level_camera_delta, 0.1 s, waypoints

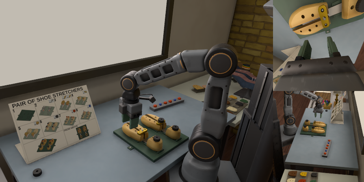R -2 492 802, 1 100 1, 56 0 -83, 49. Base. Camera 600, 2 40 92, 100 -5 0

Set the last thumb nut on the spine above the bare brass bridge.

R408501441498411501500 B500500500
